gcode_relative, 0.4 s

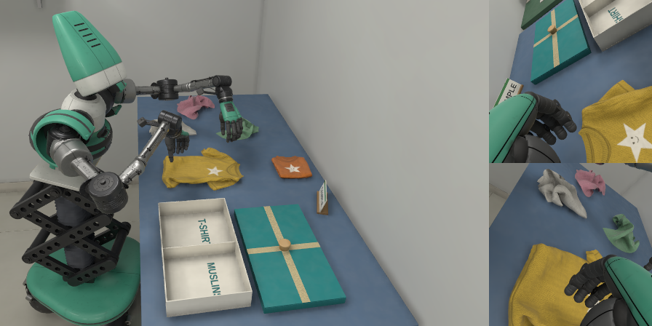R 404 -42 147, 0 0 -100, 4 100 0, 47, tips 15 16 124, 21 78 125, 4 77 125, -12 78 121, -28 80 109. L 594 129 151, -1 0 -100, -45 89 1, 47, tips 15 -16 124, 21 -78 125, 4 -78 125, -13 -78 122, -27 -80 110. Base. Camera 652 -1448 990, 1 85 -52, 100 3 7

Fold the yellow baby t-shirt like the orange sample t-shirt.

T1 G91 G1 X-21.5 Y16.6 Z-35.4 A-0.2 B0.0 C8.1 S47.0
T2 G91 G1 X34.7 Y-56.7 Z-28.6 A-0.1 B-0.3 C-8.3 S46.9
